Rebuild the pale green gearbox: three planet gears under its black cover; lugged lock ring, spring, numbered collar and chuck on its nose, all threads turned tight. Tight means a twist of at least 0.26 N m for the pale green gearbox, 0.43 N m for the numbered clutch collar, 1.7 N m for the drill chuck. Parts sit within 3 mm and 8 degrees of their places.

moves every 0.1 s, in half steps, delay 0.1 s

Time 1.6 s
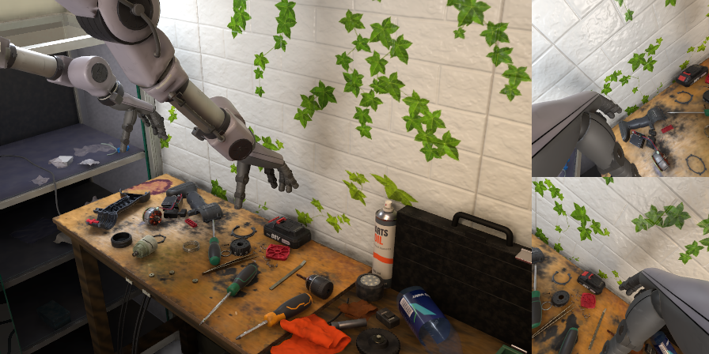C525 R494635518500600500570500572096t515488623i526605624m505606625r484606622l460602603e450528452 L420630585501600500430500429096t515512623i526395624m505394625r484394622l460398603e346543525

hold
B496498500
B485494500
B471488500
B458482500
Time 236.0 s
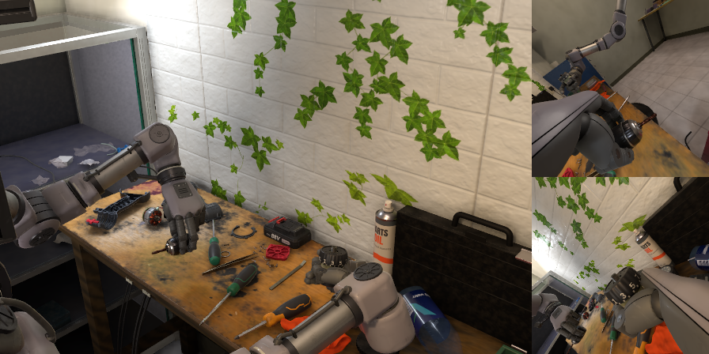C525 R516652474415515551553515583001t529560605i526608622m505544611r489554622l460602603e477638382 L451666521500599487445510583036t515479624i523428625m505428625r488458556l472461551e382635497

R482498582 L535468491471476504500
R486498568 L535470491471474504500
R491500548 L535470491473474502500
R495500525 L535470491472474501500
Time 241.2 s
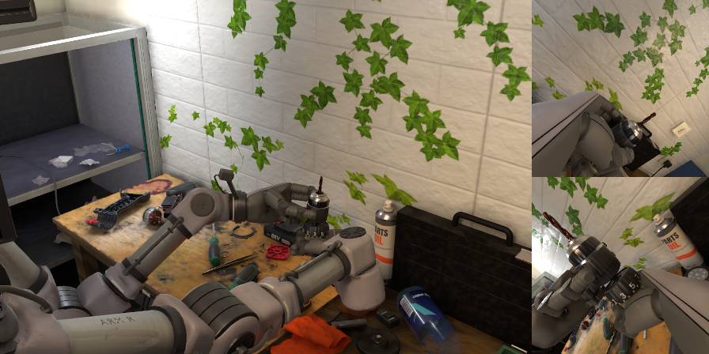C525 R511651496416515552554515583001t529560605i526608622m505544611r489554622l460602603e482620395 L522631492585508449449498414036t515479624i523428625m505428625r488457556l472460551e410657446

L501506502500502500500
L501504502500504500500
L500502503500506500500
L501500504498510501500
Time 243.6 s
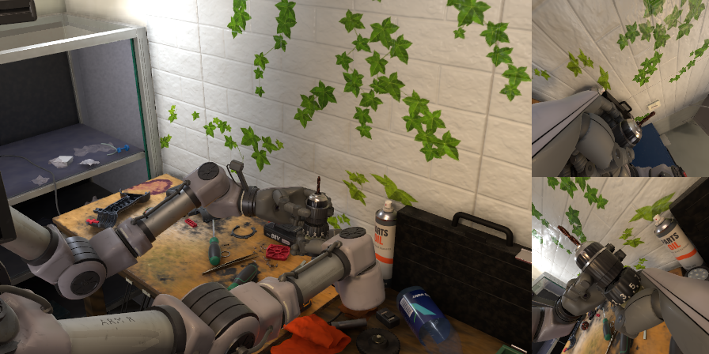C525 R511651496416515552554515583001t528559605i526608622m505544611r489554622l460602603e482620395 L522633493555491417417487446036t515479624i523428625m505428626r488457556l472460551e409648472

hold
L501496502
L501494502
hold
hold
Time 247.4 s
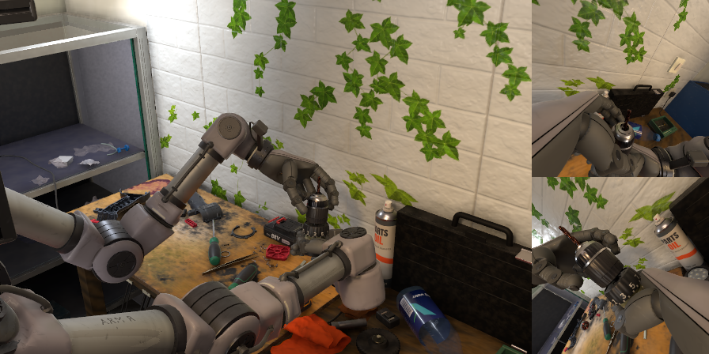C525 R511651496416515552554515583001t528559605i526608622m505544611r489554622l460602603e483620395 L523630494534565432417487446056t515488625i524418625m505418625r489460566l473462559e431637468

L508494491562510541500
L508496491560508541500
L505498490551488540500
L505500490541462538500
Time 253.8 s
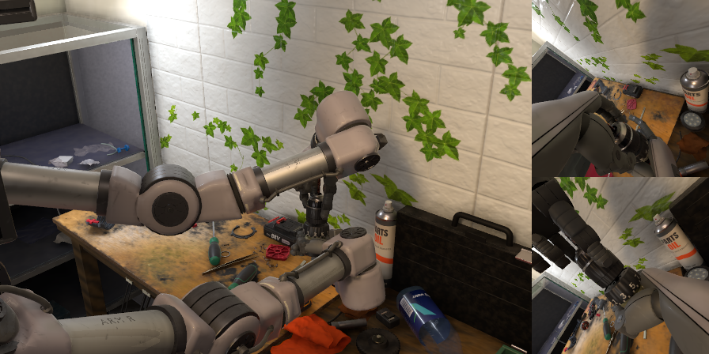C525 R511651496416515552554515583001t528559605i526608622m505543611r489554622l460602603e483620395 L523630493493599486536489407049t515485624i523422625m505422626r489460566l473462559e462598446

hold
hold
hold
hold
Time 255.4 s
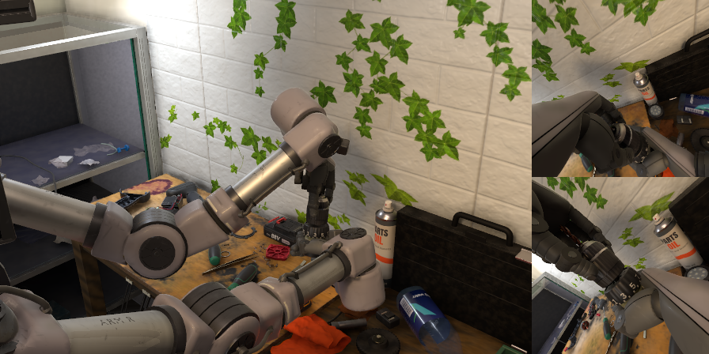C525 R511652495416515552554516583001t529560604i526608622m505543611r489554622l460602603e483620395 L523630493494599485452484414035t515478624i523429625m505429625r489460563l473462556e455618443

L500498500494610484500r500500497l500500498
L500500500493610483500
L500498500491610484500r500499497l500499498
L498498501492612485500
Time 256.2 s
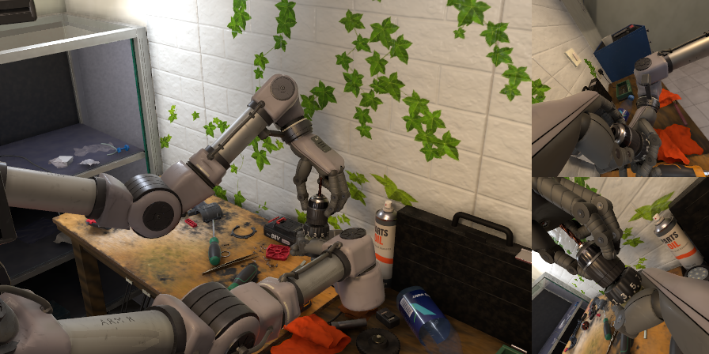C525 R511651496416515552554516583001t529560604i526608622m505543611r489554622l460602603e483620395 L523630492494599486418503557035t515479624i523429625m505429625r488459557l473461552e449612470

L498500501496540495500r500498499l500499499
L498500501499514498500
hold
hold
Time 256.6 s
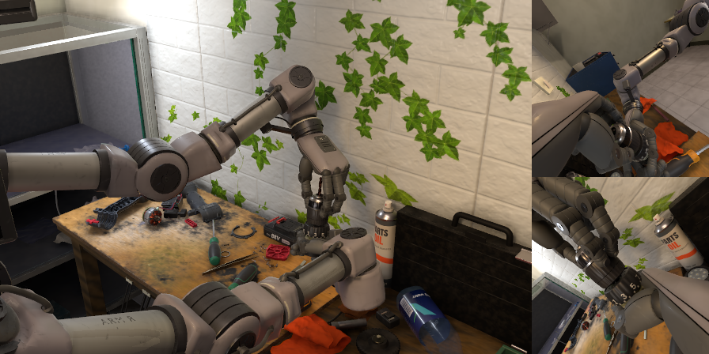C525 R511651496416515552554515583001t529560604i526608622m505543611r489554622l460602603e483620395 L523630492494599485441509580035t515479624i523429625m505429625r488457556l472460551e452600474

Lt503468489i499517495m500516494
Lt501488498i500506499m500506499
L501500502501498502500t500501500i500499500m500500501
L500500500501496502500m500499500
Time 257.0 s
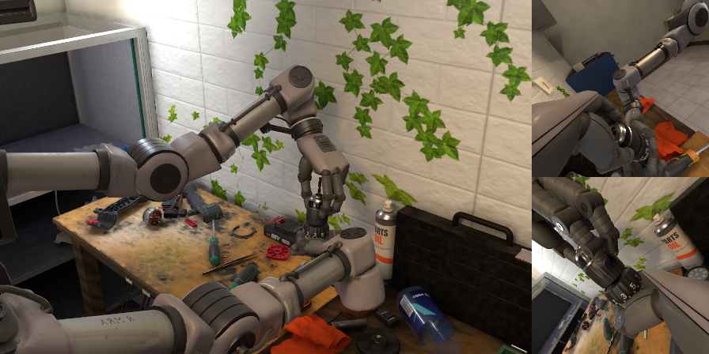C525 R511651496416515552554515583001t529560604i526608622m505543611r489554622l460602603e483620395 L523630492494599485441509580036t515479624i523429625m505429625r488457556l472460551e452600474

L500500500501490502500i500499500
L502500499503476503500t500500499i500499500m500499499
L502500499505446509500t500502500i500497500m500497500
L502500499506418513500t501506500i501494500m500493500r500501503l500501502
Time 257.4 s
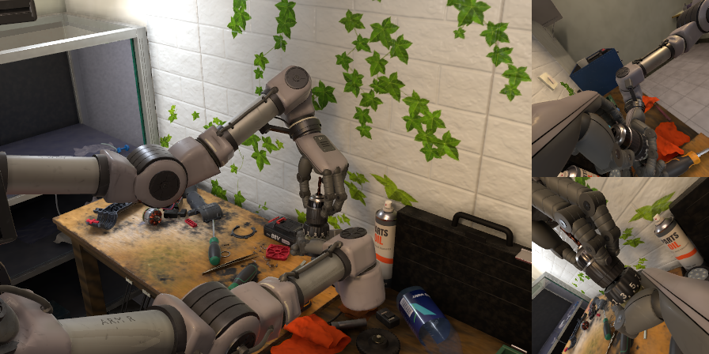C525 R511651496416515552554515583001t529560604i526608622m505543611r489554622l460602603e483620395 L523630493494599485434507574040t515482624i523427625m505427625r488457556l472460551e451604473

L500502500506402513500m500494500r500501505l500501504
L500502500508394515500t500502500m500497500r500501505l500501504
L503500500506390516500t500499500i500500501r500501505l500501505
L504498502506388516500i500501500m500501500r500501504l500501504
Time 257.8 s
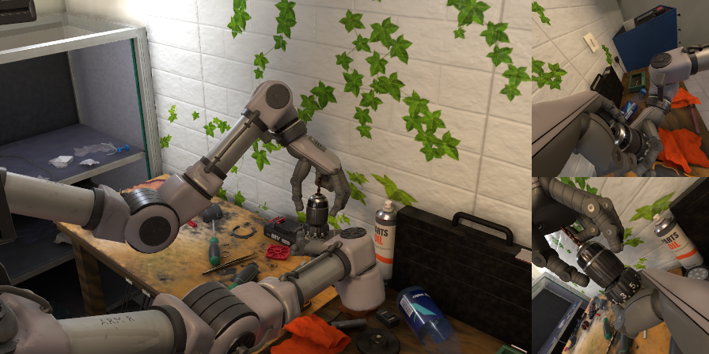C525 R511651496416515552554516583001t529560604i526608622m505543611r489554622l460602603e483620395 L523630493494599486401496515051t515487624i523421625m505421625r488458560l473461554e448621463

L501498502509390516500i500501500r500502504l500501503
L501500502510390518500l500501502
L503500500509390519500r500501502
L503498500507390517500
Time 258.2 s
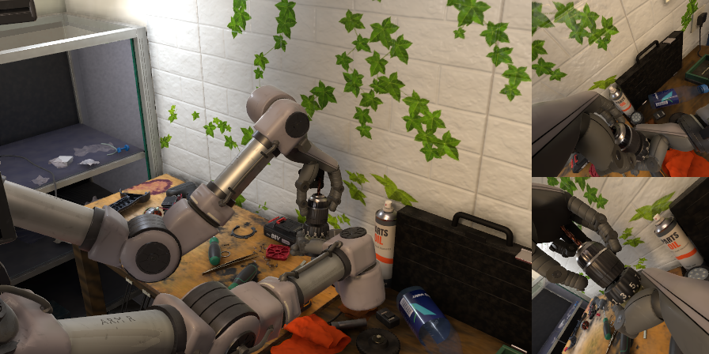C525 R511651496416515552554516583001t529560604i526608622m505543611r489554622l460602603e483620395 L523630493494599485424486436049t515485624i523422625m505421625r489460565l473462559e452622446

L503498500507390517500
L503498500509390519500
L501498502509402516500
L500498503508420512500
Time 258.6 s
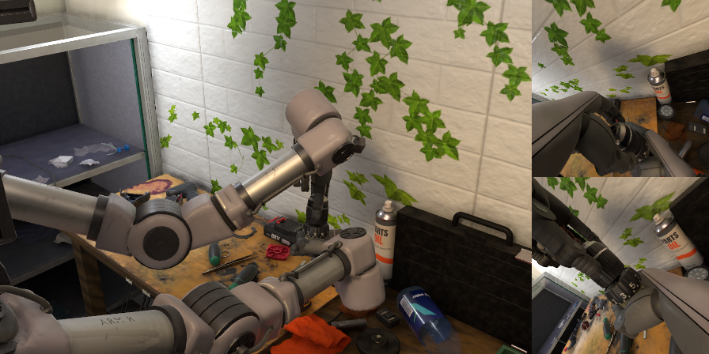C525 R511651496416515552554516583001t529560604i526608622m505543611r489554622l460602603e483620395 L523630493494599485498484401049t515485624i523422625m505422625r489460566l473463559e459611443

L500500503504450507500
L498498501
L500500500500496500500
L500500500
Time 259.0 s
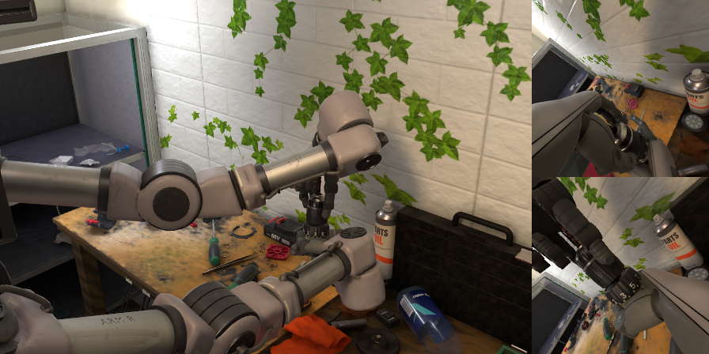C525 R511651496416515552554515583001t529560604i526608622m505543611r489554622l460602603e483620395 L523630493494599486537489408049t515485624i523422625m505422625r489460566l473463559e462598446

Lt500499500i500501500m500501500
Lt500496500i500504500m500504500
L501500502500502500500t500495500i500505500m500505500
L500500500500504500500i500505500m500505500
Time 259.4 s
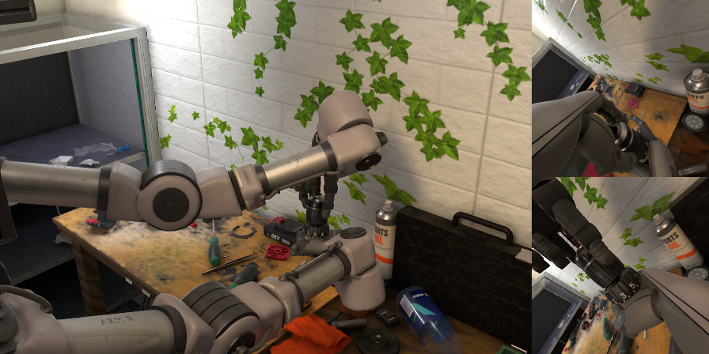C525 R511651496416515552554516583001t529560604i526608622m505543611r489554622l460602603e483620395 L523630493494599486538489408046t515484624i523423625m505423625r489460566l473463559e462598446

L500498500500504500500t500496500i499505500m500505500
L500500500499510498500t499501500i500501500m500505500
L501500502497522497500t500499500i500502500m500501500
L502500499496552493500t501481496i499510498m500508497r500500498l500500499
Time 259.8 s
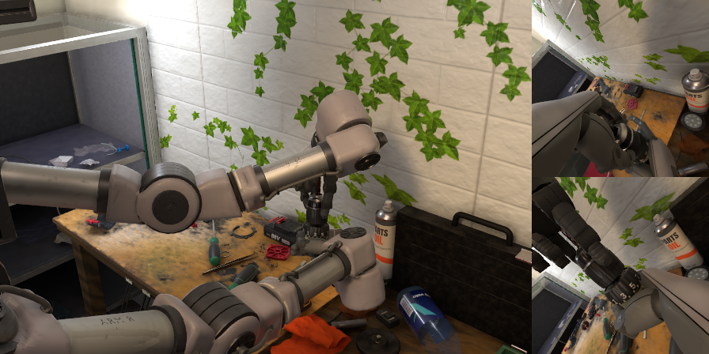C525 R511651496416515552554515583001t529560604i526608622m505543611r489554622l460602603e483620395 L523630493494599486534489407039t516482625i523428626m505429626r489460566l473463559e462600446

L502500499495586488500t502466490i499517495m500513494r500500497l500500497
L499502498492604485500t502465489i499518495m500515494r500500497
L500500500494610484500t503463487i498520494m500517493r500500497l500500497
L501498502494612484500t505459484i498521493m500519492r500500497l500500498
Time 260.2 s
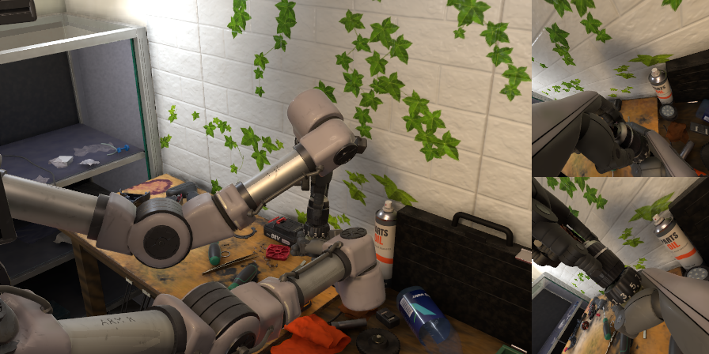C525 R511652495416515552554516583001t529560604i526608622m505543611r489554622l460602603e483620395 L523630493493599485479484404035t515479624i523429625m505430625r489460563l473463557e457614442

L500498500494610484500i498522493r500500497l500500498
L500498500493612483500r500500497l500500498
L500500500493614483500r500499497l500499498
L500500500492610485500
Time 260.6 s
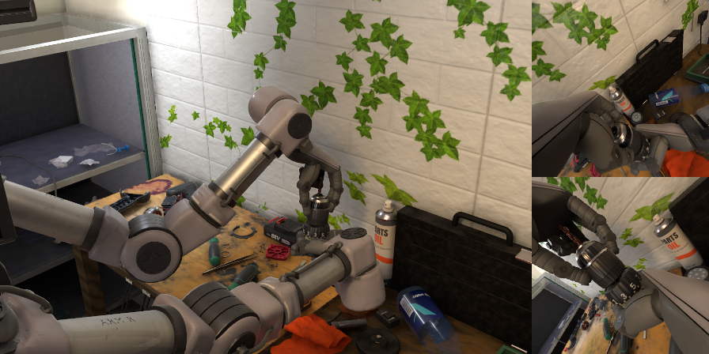C525 R511651496416515552554515583001t529560604i526608622m505543611r489554622l460602603e483620395 L523630493494599486413488453035t515479624i523429625m505430625r489460560l473463554e451623449

L500498500492612485500
L498498501491610484500r500499498l500499498
L498500501491610484500
L498500501491598487500
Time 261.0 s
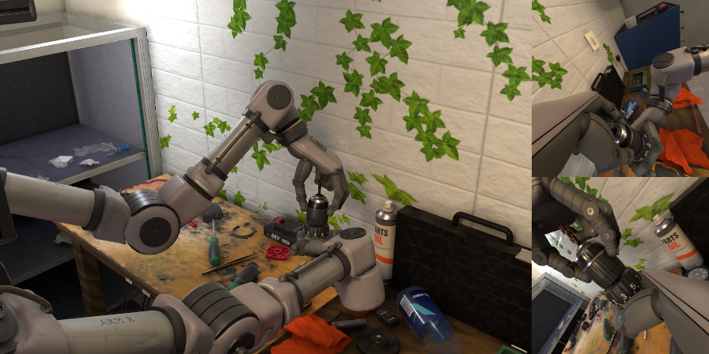C525 R511651496416515552554515583001t529560604i526608622m505543611r489554622l460602603e482620395 L523630492494599487405498532035t515479624i523429625m505430625r488459557l473461552e448618466

L498498501494580490500r500499499l500499499
L498498501496550493500
L498500501499520498500
Lt505463487i498519495m500517494r500499500
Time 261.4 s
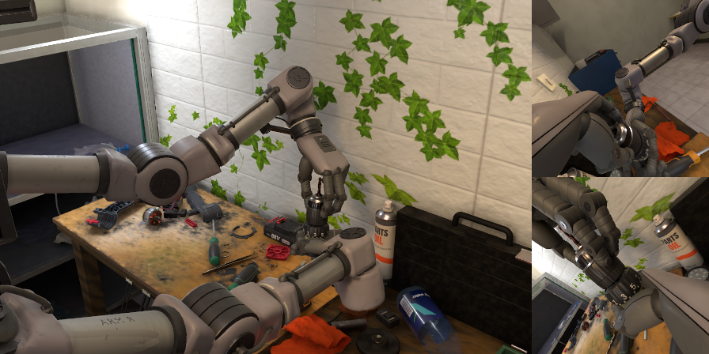C525 R511651496416515552554515583001t528559605i526608622m505543611r489554622l460602603e482620395 L523630493494599486440508579035t515479624i523429625m505430625r488458555l472460551e452601474

Lt504470490i499516495m500513495
Lt503473492i499514496m500512496
Lt501487498i499506499m500505499
Lt499500500i500500501m500501500r500501500
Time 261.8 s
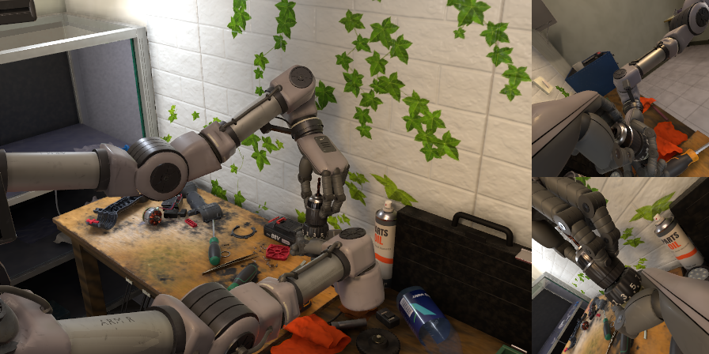C525 R511651496416515552554515583001t528559605i526608622m505543611r489554622l460602603e482620395 L523630493494599485441508580035t515479624i523429625m505430625r488457555l472460551e452599474

Lt500500499m500499500
L500500500500498500500t500500499i500499500
L500500500501492502500m500499500
L500500500503482503500t500501500i500498499m500498500
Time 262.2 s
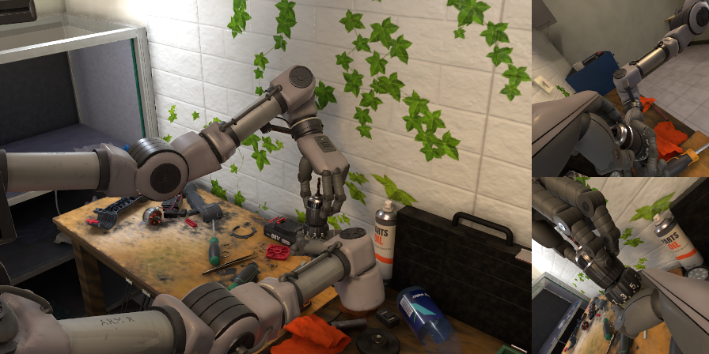C525 R511651496416515552554515583001t528559605i526608622m505543611r489554622l460602603e482620395 L523630493494599485440508580039t515482624i523427626m505428625r488458555l472460551e452600474

L502500499504456507500t500505500i501494500m500494500r500500501l500501501
L502500499505426512500t501506500i501493500m500492500r500501505l500501504
L502500499506406513500t501503500i500496500m500495500r500502508l501502506
L503500500508394515500t500500501i500500499m500499500r500502507l500502505
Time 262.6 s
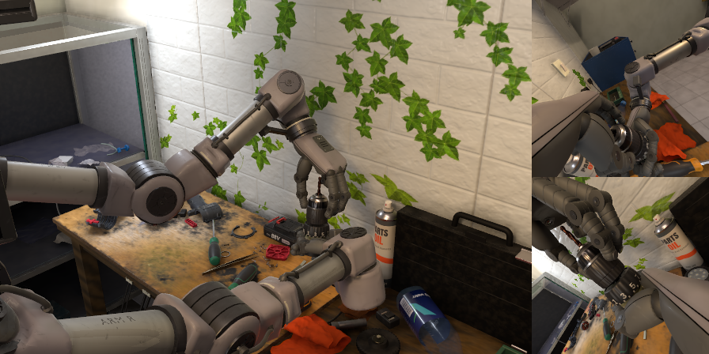C525 R511651496416515552554515583001t528559604i526608622m505543611r489554622l460602603e483620395 L523630493493599486418502557049t515486624i523422625m505422625r488458557l472461552e449612471

L503500500508388515500t500498500i500501500r500501505l500501504
L501500502508388515500t500498500m500501500l500500503
L501500502509390516500r500500502
L501500502507386517500
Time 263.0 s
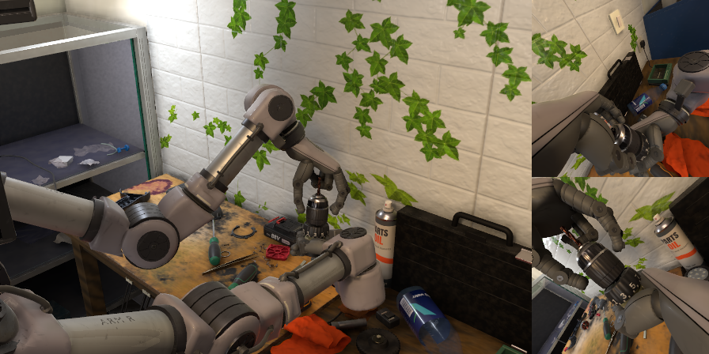C525 R511651496416515552554516583001t528559604i526608622m505543611r489554622l460602603e483620395 L523630493494599485402491480049t515485624i523421625m505421625r489460565l473463558e449623456

L503498500507388517500
L503498500509390519500
L503498500510388521500
L501498502509388519500
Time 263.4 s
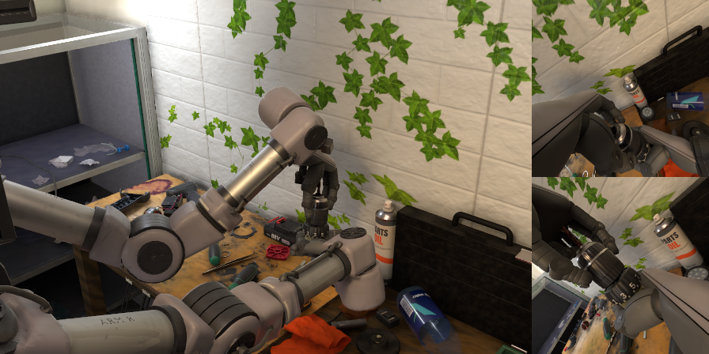C525 R511651496416515552554516583001t528559604i526608622m505543611r489554622l460602603e483620395 L523630493494599484452483414049t515485624i523421625m505421625r489460566l473462559e455619443

L501498502509398516500
L501498502508416512500
L500498503505442509500
L500498503501472504500
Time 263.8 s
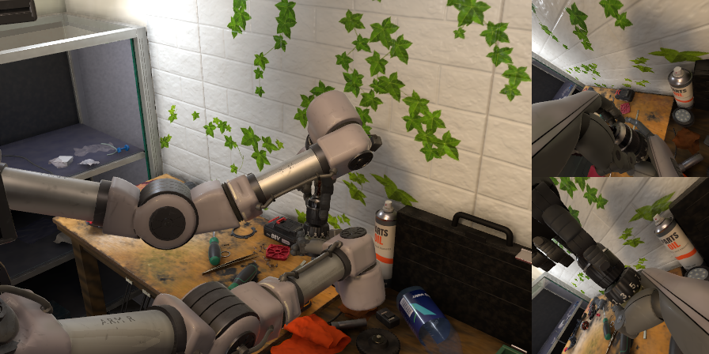C525 R511651496416515552554515583001t528559604i526608622m505543611r489554622l460602603e483620395 L524630493494599486526487404049t515485624i523421625m505421625r489460566l473462559e461603445

hold
L500500500500500500500
hold
Lt500497500i500503500m500503500
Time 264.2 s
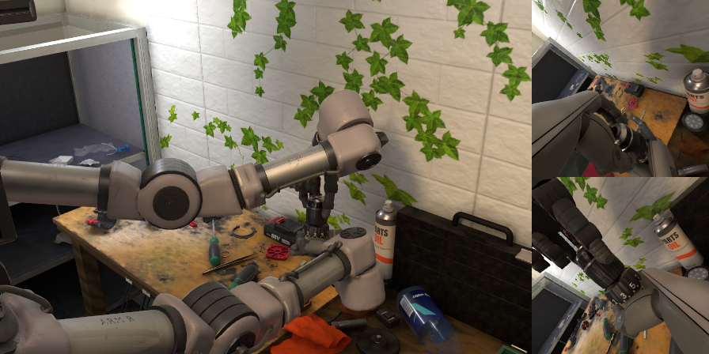C525 R511651496416515552554516583001t528559604i526608622m505543611r489554622l460602603e483620395 L523630493494599486538489408049t515485624i523421625m505421625r489460566l473462559e462597446

Lt500495500i500505500m500505500
L500500500500502500500i500505500
L500500500500504500500t500496500i500505500m500505500
L500500500502510499500t500501500i500505500m500505500
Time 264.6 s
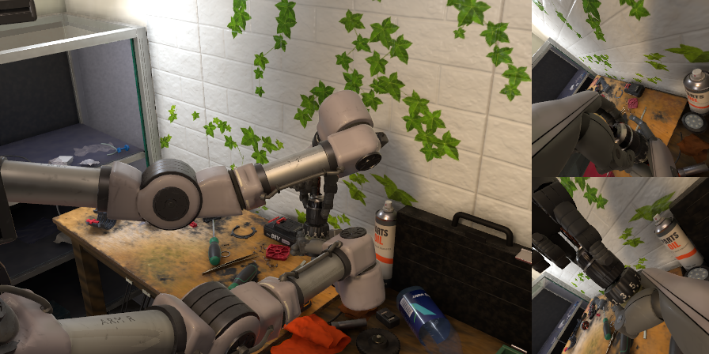C525 R511651496416515552554516583001t528559605i526608622m505543611r489554622l460602603e483620395 L523630493494599486537489408041t515481624i523426625m505426625r489460566l473462559e462598446

L501500502500518497500i500501500m500505500
L502500499498540494500t500486498i500506499m500505499r500500499
L502500499494576490500t502468492i499513497m500511496r500500497l500500498
L502502499492600485500t504456483i498521494m500518492
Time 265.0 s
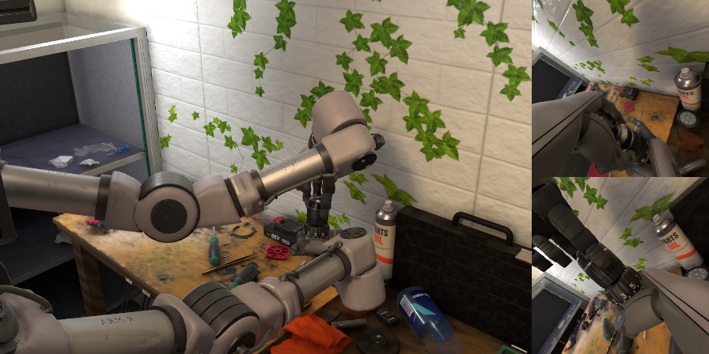C525 R511651496416515552554515583001t529560604i526608622m505543611r489554622l460602603e483620395 L523630493494599486521488403038t516482624i523428625m505429625r489460566l473462559e461604444

L500502500492608485500i498521493r500500497l500500497
L498500501494612484500t504458482i498524492m500522491r500500497
L498498501494612484500l500500498
L500500500494612484500i498524493r500500497l500500498
